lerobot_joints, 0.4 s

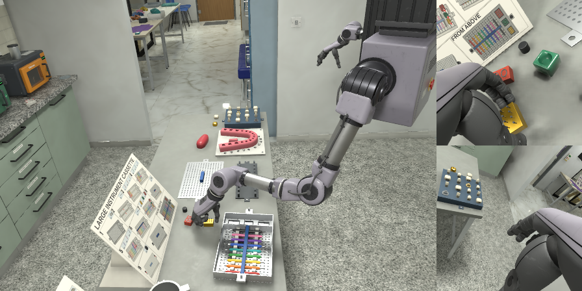R joints 2 81 92 80 -56 2, 488 -630 332, 0 0 -100, 100 0 0, 96, tips 15 -12 123, 26 105 124, 5 106 125, -16 106 122, -40 102 103. L joints 7 21 79 4 -63 35, 484 467 19, -12 -8 -99, -81 -56 15, 46, tips 15 -16 124, 23 -78 125, 5 -77 125, -11 -40 66, -27 -38 60. Torso joints 786. Base. Camera -238 1195 946, 57 -65 -50, -78 -62 -8
{"right_j1.pos": 2.3, "right_j2.pos": 81.1, "right_j3.pos": 92.0, "right_j4.pos": 79.8, "right_j5.pos": -55.6, "right_j6.pos": 2.3, "right_grip.pos": 100, "right_thumb_x.pos": 15.0, "right_thumb_y.pos": -12.1, "right_thumb_z.pos": 123.1, "right_index_x.pos": 25.9, "right_index_y.pos": 105.4, "right_index_z.pos": 124.4, "right_middle_x.pos": 5.0, "right_middle_y.pos": 106.3, "right_middle_z.pos": 125.3, "right_ring_x.pos": -16.1, "right_ring_y.pos": 106.2, "right_ring_z.pos": 121.7, "right_little_x.pos": -39.7, "right_little_y.pos": 102.0, "right_little_z.pos": 103.2, "left_j1.pos": 7.4, "left_j2.pos": 20.7, "left_j3.pos": 79.2, "left_j4.pos": 4.5, "left_j5.pos": -63.3, "left_j6.pos": 35.1, "left_grip.pos": 48, "left_thumb_x.pos": 14.9, "left_thumb_y.pos": -16.2, "left_thumb_z.pos": 124.1, "left_index_x.pos": 23.3, "left_index_y.pos": -77.6, "left_index_z.pos": 125.0, "left_middle_x.pos": 5.0, "left_middle_y.pos": -77.3, "left_middle_z.pos": 125.3, "left_ring_x.pos": -11.3, "left_ring_y.pos": -40.2, "left_ring_z.pos": 65.8, "left_little_x.pos": -27.1, "left_little_y.pos": -37.8, "left_little_z.pos": 59.9, "t1.pos": 785.7, "forward.pos": 0.0, "left.pos": 0.0, "turn_left.pos": 0.0}

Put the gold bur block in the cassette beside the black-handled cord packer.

{"right_j1.pos": 2.3, "right_j2.pos": 81.1, "right_j3.pos": 92.0, "right_j4.pos": 79.8, "right_j5.pos": -55.6, "right_j6.pos": 2.3, "right_grip.pos": 100, "right_thumb_x.pos": 15.0, "right_thumb_y.pos": -12.0, "right_thumb_z.pos": 123.1, "right_index_x.pos": 25.9, "right_index_y.pos": 105.4, "right_index_z.pos": 124.4, "right_middle_x.pos": 5.0, "right_middle_y.pos": 106.3, "right_middle_z.pos": 125.3, "right_ring_x.pos": -16.1, "right_ring_y.pos": 106.2, "right_ring_z.pos": 121.8, "right_little_x.pos": -39.7, "right_little_y.pos": 102.0, "right_little_z.pos": 103.2, "left_j1.pos": 7.4, "left_j2.pos": 20.7, "left_j3.pos": 79.2, "left_j4.pos": 4.5, "left_j5.pos": -63.3, "left_j6.pos": 35.1, "left_grip.pos": 36, "left_thumb_x.pos": 14.9, "left_thumb_y.pos": -22.2, "left_thumb_z.pos": 124.1, "left_index_x.pos": 23.1, "left_index_y.pos": -72.2, "left_index_z.pos": 125.0, "left_middle_x.pos": 5.0, "left_middle_y.pos": -70.6, "left_middle_z.pos": 125.3, "left_ring_x.pos": -11.6, "left_ring_y.pos": -40.8, "left_ring_z.pos": 65.1, "left_little_x.pos": -27.4, "left_little_y.pos": -37.9, "left_little_z.pos": 59.1, "t1.pos": 785.7, "forward.pos": 0.0, "left.pos": -0.1, "turn_left.pos": 0.0}
